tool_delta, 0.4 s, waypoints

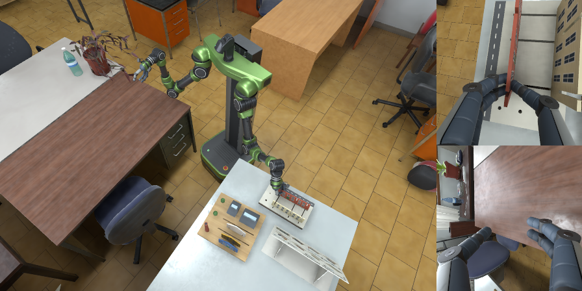R -592 1230 1385, -59 71 -39, 32 65 69, 59, tips 0 -39 145, 12 38 146, -12 38 146. L 410 1553 653, 44 89 -11, -52 15 -84, 0, tips 0 8 144, 12 -7 146, -12 -7 146. Base. Camera 2386, -1 84 55, 100 1 0

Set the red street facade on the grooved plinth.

R499499500500500500501t500500500i500500500m500500500 L502500505500494499500t500476486i500526484m500523487 B500500500
